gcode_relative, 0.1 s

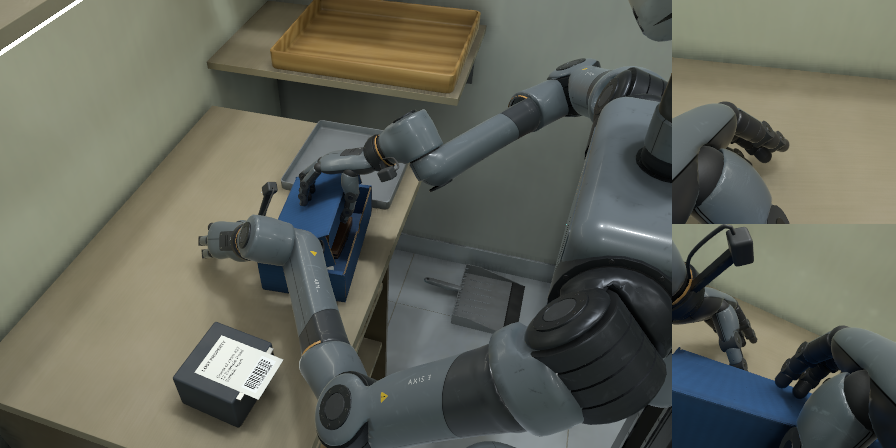R 542 -145 123, 22 24 -94, 97 -3 22, 63, tips 17 6 124, 27 85 125, 6 87 125, -17 91 121. L 694 -75 53, 15 -67 -73, -95 -30 8, 93, tips 17 8 122, 28 -100 125, 6 -103 125, -18 -103 121. Base. Camera 145 615 880, 32 -65 -68, -91 -41 -4

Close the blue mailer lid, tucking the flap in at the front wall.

T1 G91 G1 X0.0 Y0.0 Z0.0 A0.0 B0.0 C0.0 S47.1
T1 M100 (index) -0.5 -1.1 0.0
T1 M100 (middle) 0.0 -1.9 0.0
T2 G91 G1 X-0.5 Y-0.1 Z-0.2 A0.0 B0.0 C0.0 S94.0
T2 M100 (thumb) 0.0 -1.1 0.1
